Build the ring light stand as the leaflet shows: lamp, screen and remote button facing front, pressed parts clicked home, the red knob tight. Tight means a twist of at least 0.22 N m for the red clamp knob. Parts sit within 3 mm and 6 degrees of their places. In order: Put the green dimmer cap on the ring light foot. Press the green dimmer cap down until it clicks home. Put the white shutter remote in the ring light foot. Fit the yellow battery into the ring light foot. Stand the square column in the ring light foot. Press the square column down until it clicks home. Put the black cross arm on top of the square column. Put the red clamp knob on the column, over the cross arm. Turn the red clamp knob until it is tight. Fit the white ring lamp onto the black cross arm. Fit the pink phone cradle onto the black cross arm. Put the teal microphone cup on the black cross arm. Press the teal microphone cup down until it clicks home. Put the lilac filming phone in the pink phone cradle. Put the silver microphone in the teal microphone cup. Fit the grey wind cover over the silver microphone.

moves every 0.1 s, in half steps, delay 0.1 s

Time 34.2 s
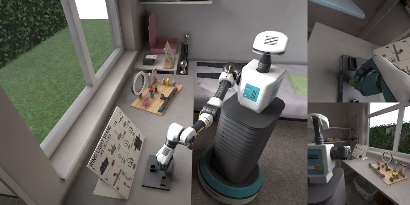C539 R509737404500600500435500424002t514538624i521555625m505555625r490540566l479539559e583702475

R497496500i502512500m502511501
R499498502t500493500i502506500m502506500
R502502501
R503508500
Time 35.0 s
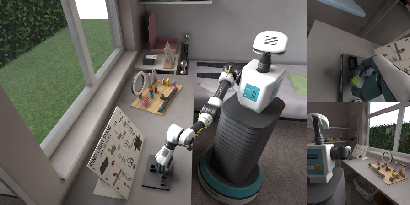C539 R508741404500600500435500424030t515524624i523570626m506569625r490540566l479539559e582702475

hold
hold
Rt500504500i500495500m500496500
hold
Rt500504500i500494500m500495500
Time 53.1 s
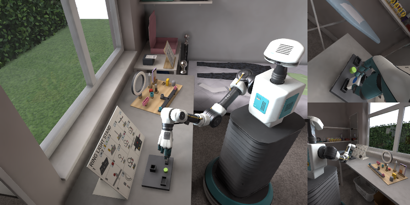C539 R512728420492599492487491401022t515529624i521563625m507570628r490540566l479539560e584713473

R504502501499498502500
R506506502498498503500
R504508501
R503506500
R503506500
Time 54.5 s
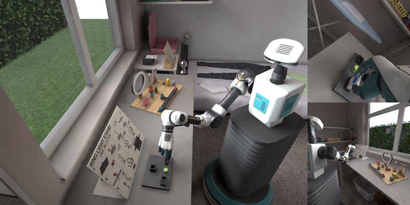C539 R512732421491599490488489401022t515529624i521563625m507570628r490540566l479539560e586715474

R503510500
R503506500
hold
hold
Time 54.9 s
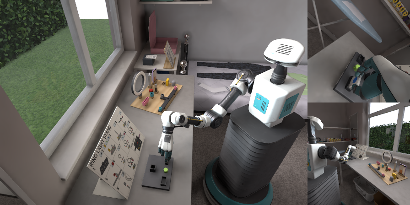C539 R512735421491599490488489401022t515529624i521563625m507570628r490540566l479539560e586716475

Rt500511497i500501500m500491497
Rt500504499m500497499
R501496498t500499500m500501500
Rt500496500i500503500m500503500
Rt500495500i499505500m500504499
Rt500488500i501513500m500509497
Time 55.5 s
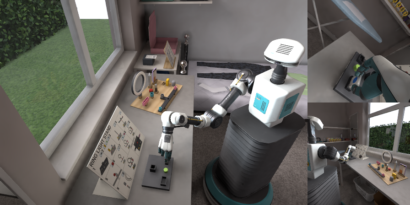C539 R512735421491599490488489401026t515527624i521564625m507572628r490540566l479539560e586716475

Rt500492500i502510500m499505497
Rm499502498
Ri502502500m500498499
Rm500498500
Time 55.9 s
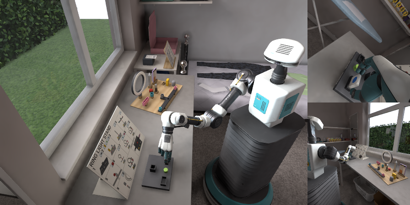C539 R512735421491599490488489401044t515518624i522576625m506579625r490540566l479539560e586716475

hold
hold
hold
R503494500
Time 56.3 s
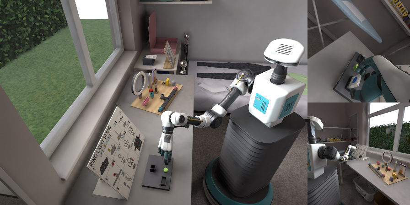C539 R512735421491599490488489401044t515518624i524576625m506577625r490540566l479539560e586716475

R503492500
R503480500
R505468504
R506464519502506501500
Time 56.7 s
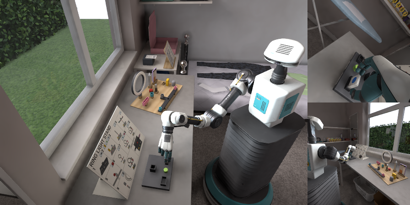C539 R512733421491599490488489401044t515517624i524576625m506577625r490540566l479539560e586716475

R508470543502512501500
R510484571502518501500
R512496593503524500500
R511502601506526499500
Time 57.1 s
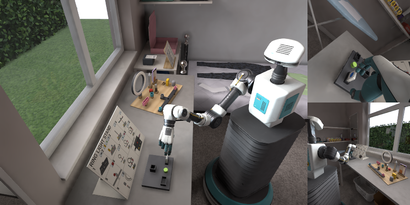C539 R513728430489599492480490402044t515518624i524576625m506577625r490540566l479539560e587719478

R509504603506526499500
R506508601503526500500
R505512602503528500500
R502516603504526501500
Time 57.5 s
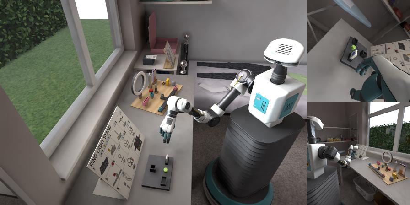C539 R515730455488599497459493409044t515518624i524576625m506577625r490540566l479539560e589731497

R502520600506526499500
R503522596506526499500
R503522588503524500500
R505518578503520500500
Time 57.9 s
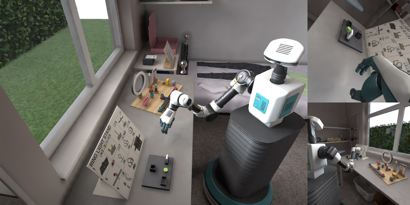C539 R515734474488599502444495417044t515518624i524576625m506577625r490540566l479539560e591736512

R506512564503516500500
R506508546502512501500
R505504534502510501500
R504500518
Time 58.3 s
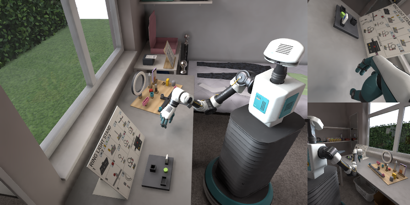C539 R516738489489599505434496425044t515518624i524576625m506577625r490540566l479539560e595737529

hold
hold
hold
hold
R503496500
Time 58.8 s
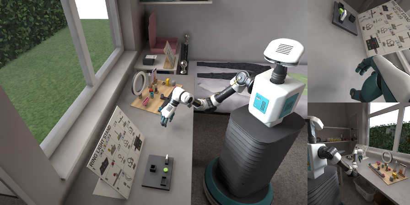C539 R516738491489599506432496427044t515518624i524576625m506577625r490540566l479539560e596737532

R503490500
R503478500e500480500
R501464498e504466498
R501452498e505454496
R504450498e504454498
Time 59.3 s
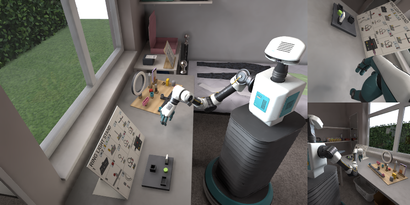C539 R516733491489599505432496427044t515518624i524576625m506577625r490540566l479539560e596730531

R503446500e501452498
R501448498e501452498
R501454498e504454498
R503456500e506456499
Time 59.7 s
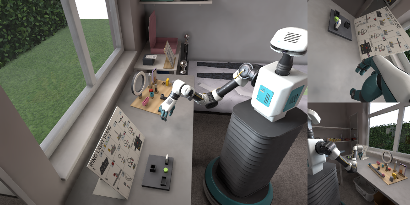C539 R516722491489599505432496427044t515518624i524576625m506577625r490540566l479539560e596720530

R503456500e504456501
R503460500e506458499
R501460498e506458499
R502456497e504456501
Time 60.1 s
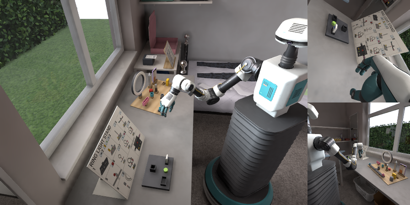C539 R516714492489599506432496427044t515518624i524576625m506577625r490540566l479539560e597713529

R504454498e504456501
R503460500e506458502
R503460500e503456502
R503460500e503458502
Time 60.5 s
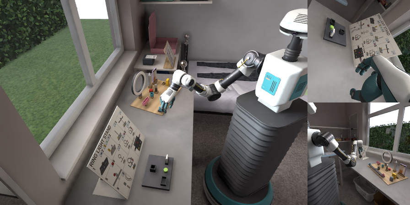C539 R516705491489599506432496427044t515518624i524576625m506577625r490540566l479539560e597703528

R503458500e503458502
R503460500e503458502
R501458498e503458502
R504462498e503460502
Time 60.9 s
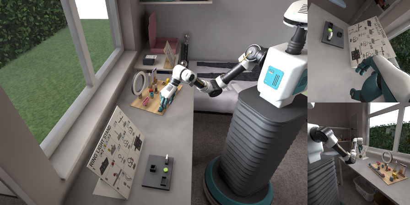C539 R516697492489599506432496427044t515518624i524576625m506577625r490540566l479539560e598694528

R504468498e505462504
R503478500e505472504
Re502486504
hold
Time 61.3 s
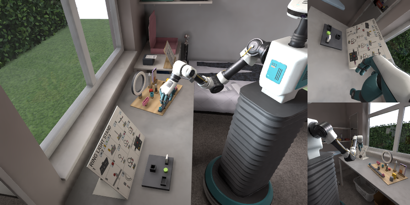C539 R516690492489599506432497427044t515518624i524576625m506577625r490540566l479539560e599686528

hold
hold
hold
R503500517500506500500t500504500i500496500m500495500
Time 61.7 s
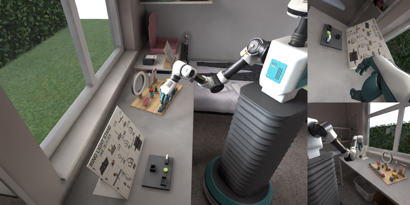C539 R516691492489599506432497427044t515518624i524576625m506577625r490540566l479539560e599687528

R503510537502512501500
R502518558503516500500t500504500i500496500
R502520573503518500500t501511498i500495499m500495498r500500499l500500499
R502520586503522500500t500501500i500499500m500499500r500500501l501500500
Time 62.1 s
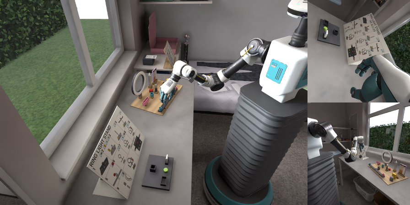C539 R516694499490599508427497432036t515521624i524573625m506572625r490540566l479539560e601687536

R503520596504526501500t501512498i499494499m500493498r500500499l500500499
R502516600504526501500t499496501i500501501m500502501r500500501l501500500
R503514598502526501500
R502516600503526500500
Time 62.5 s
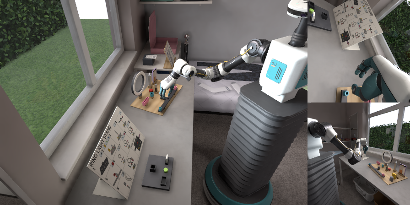C539 R516699522492599512415499448026t515528623i523569625m506569624r490540566l479539559e609678564

R500518599504526501500
R499520598504526501500
R499524598504526501500
R499528598504526501500
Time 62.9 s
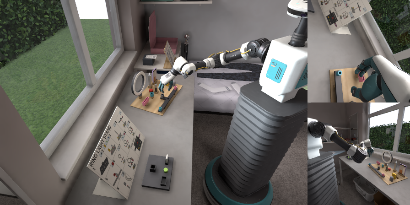C539 R516704544494599516406500466033t515523624i523571626m506571625r490540566l479539559e614662581

R500530596504526501500
R501530594504526501500
R503530596504526501500
R504530597503526500500
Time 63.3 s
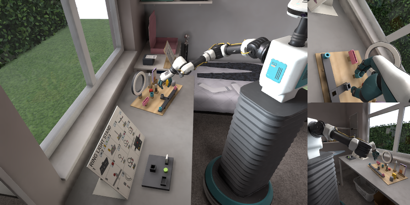C539 R515711563497598519402500482033t515523624i524571626m506571625r490540566l479539559e616653587

R507528596503526500500
R511524597504526501500
R513522598506526499500
R516520601506526499500
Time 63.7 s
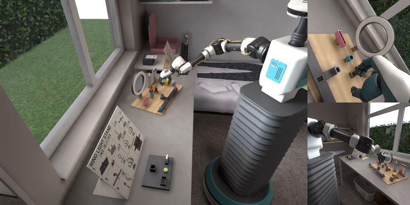C539 R517718588502598522400501504033t515523624i524571626m506571625r490540566l479539559e617646591

R519518597504526501500
R520516596504524501500
R520514586504522501500
R518512574503520500500
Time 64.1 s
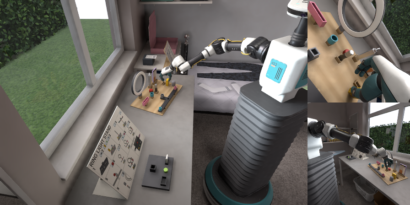C539 R520723609506597523403500523033t515523624i524571626m506571625r490540566l479539559e618648590

R516510561503518500500
R513506544503514500500
R511504530503508500500
R507500515502504501500
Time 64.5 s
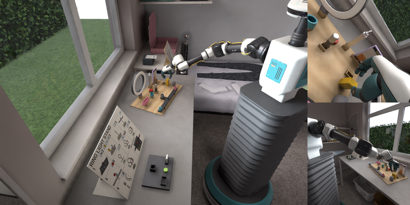C539 R523726621509597524406500534033t515523624i524571626m506571625r490540566l479539559e618652589

R503496502
hold
hold
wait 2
R502494494
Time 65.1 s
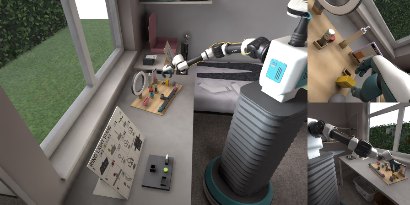C539 R523726623509597524406500535033t515523624i524571626m506571625r490540566l479539559e618653588

hold
hold
hold
R503506500
R502518501501502498500
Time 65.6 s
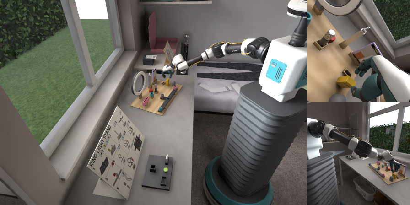C539 R523726623509597524406500535033t515523624i524571626m506571625r490540566l479539559e618653588

R501526498
R501528496
R502524497
R502516497
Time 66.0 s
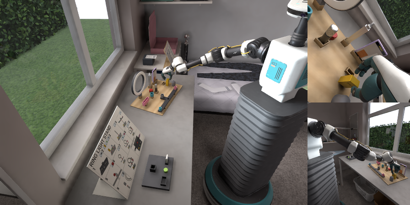C539 R523732623510597524407501536033t515523624i524571626m506571625r490540566l479539559e617661583

R502506497
hold
hold
hold
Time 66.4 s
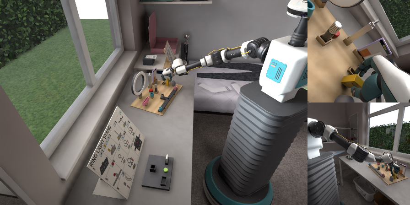C539 R523735623510597524407500536033t515523624i524571626m506571625r490540566l479539559e616664581

Rt502514501i498491501m498489501
Rt502516501m497490502
Ri498491500m498489501
Rt501510498i499488498m500487498
Rt500515496i499489499m500486497
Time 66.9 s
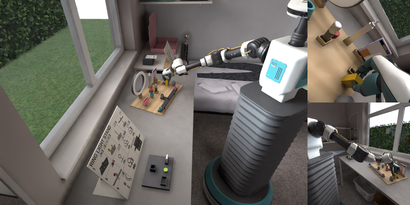C539 R523735623510597524407500536016t516532626i522564627m504563628r490540566l479539559e616664581

Rt500521493m501486496
R504498498t500528490i499488498
Rt500532488i499484495
Rt499535486
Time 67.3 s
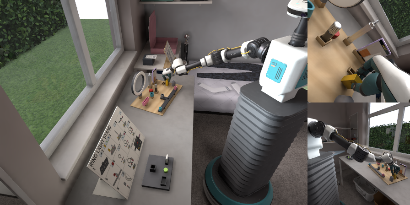C539 R523735623510597524407500536014t517532626i521562628m504560628r490540566l479539559e616664581

Rt499538484m500487495
hold
hold
R504488495
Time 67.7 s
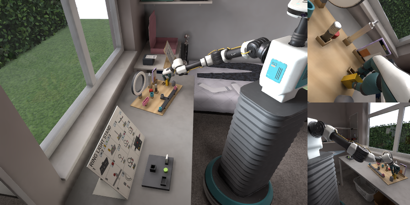C539 R523734623509597524407500536013t515535626i521564628m502562629r490540566l479539559e616664581

R503478490
R499474474
R498476459
R496474440
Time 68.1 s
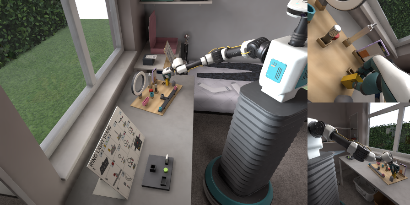C539 R523732621510597524407500536013t515535626i521565628m502563630r490540566l479539559e617661584

R495470425502498501500
R496470410
R495474400
R495476398
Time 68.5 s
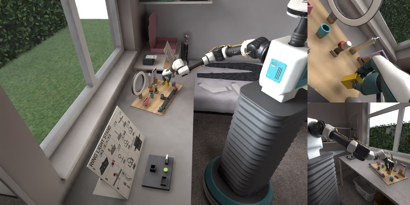C539 R522727606509596525406499535013t515535626i521565628m502563630r490540566l479539559e619659586

R496478396
R501482397500498500500
R503486394
R503490396
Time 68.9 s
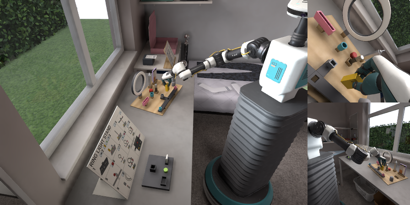C539 R521723581508596525406499535013t515535626i521565628m502563630r490540566l479539559e619671577

R502494395
R496496396500498500500
R492498395
R488500397
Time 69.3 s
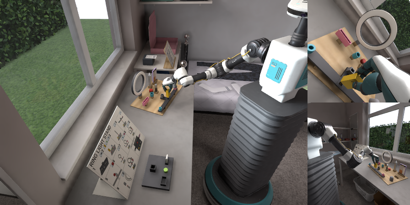C539 R521722562508596525406499534013t515535626i521565628m502563630r490540566l479539559e618683563

R485502398500498500500
R484504402
R486508411500498503500
R486508423
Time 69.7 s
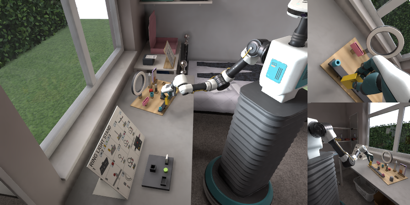C539 R517723540508596525406499533013t515535626i521565628m502563630r490540566l479539559e613693539

R490508439
R494508454
R497506466
R498500482
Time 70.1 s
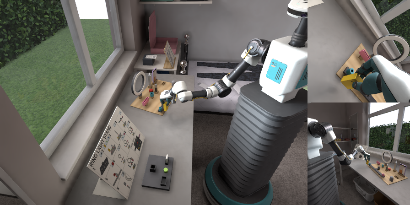C539 R515726526507596526405498533013t515535626i521565628m502563630r490540566l479539559e611695524

hold
hold
R503496500
hold
hold
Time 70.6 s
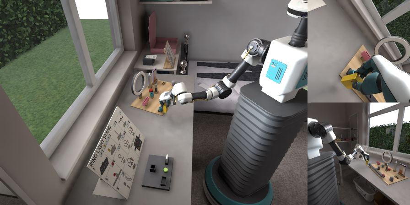C539 R514726524507596526405498533013t515535626i521565628m502563630r490540566l479539559e611695522

R503496500
R502498501
hold
R503496500
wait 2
B502503502
B509510510
